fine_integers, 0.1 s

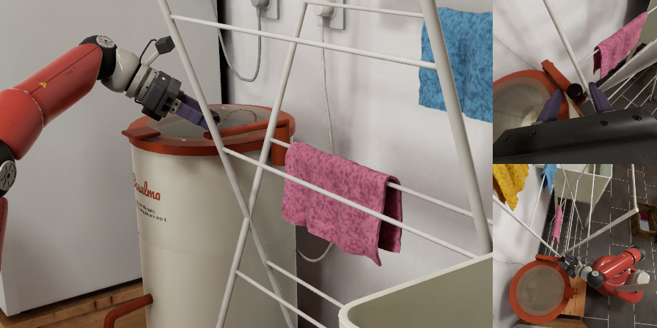R 481 325 857, 84 -9 -53, -10 -99 0, 52. Camera 402 -1091 1215, 9 95 -30, 99 -11 -4
48131,32520,85736,27025,-1379,14895,5179

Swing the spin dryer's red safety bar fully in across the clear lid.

49409,32331,85530,27018,-1368,14945,5179
